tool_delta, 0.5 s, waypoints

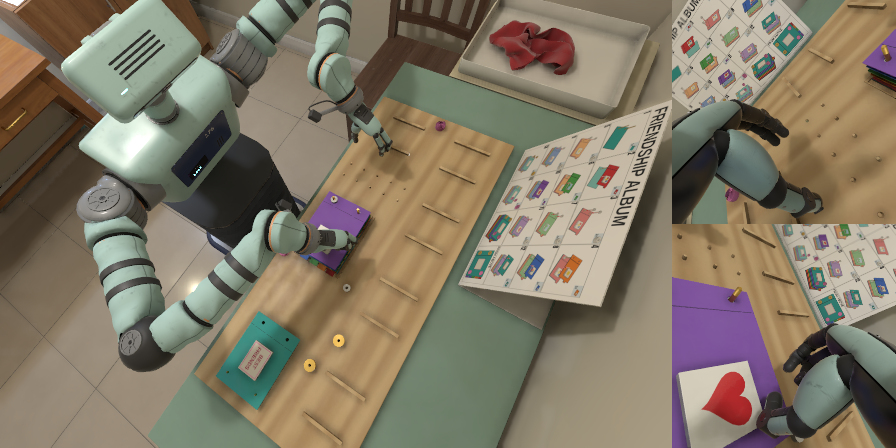R -83 699 213, 0 100 0, 100 0 6, 15, tips 14 20 90, 14 59 92, 5 37 61. L 0 658 463, 0 100 0, -85 0 53, 64, tips 13 -1 105, 18 -77 106, 4 -78 105. Base. Camera 1551, -12 93 36, 99 13 0

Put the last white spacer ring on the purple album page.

R413503531499499530501t500500500i500500500m500500501 L500500500500500501501t500500500i500500500 B500499500
